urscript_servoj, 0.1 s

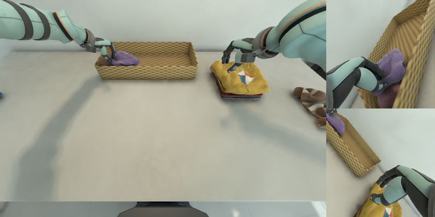R joints 84 77 -41 116 88 -88 77, 611 -220 162, 19 3 -98, 97 15 20, 26, tips 13 20 104, 17 59 105, 3 59 105. L joints 133 50 -145 59 -9 32 128, 767 240 88, 9 -5 -99, -88 47 -10, 2, tips 8 -33 104, 20 -45 104, 4 -51 105. Torso joints 99. Base. Head 0 34. Camera 256 0 401, 59 0 -81, 0 -100 0
servoj([1.4661, 1.3509, -0.7172, 2.0228, 1.5405, -1.5401, 1.3439]) # right
rq_move(171) # right
set_thumb([0.013, 0.020, 0.104]) # right
set_index([0.017, 0.059, 0.105]) # right
set_middle([0.003, 0.059, 0.105]) # right
servoj([2.3195, 0.8686, -2.5366, 1.0341, -0.1525, 0.5627, 2.2380]) # left
rq_move(248) # left
set_thumb([0.008, -0.033, 0.104]) # left
set_index([0.020, -0.045, 0.104]) # left
set_middle([0.004, -0.051, 0.105]) # left
set_torso([0.099])
set_base([0.000, 0.000, 0.0000])
set_head([-0.0009, 0.5998])

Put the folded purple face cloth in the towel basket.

servoj([1.4773, 1.3545, -0.7143, 2.0242, 1.5513, -1.5485, 1.3465]) # right
set_thumb([0.013, 0.019, 0.105]) # right
set_index([0.018, 0.058, 0.105]) # right
servoj([2.3230, 0.8795, -2.5241, 1.0350, -0.2200, 0.5948, 2.2754]) # left
rq_move(255) # left
set_thumb([0.015, -0.059, 0.092]) # left
set_index([0.017, -0.033, 0.098]) # left
set_middle([0.004, -0.041, 0.101]) # left
set_torso([0.096])
set_base([0.000, 0.000, -0.0001])
set_head([-0.0009, 0.6014])
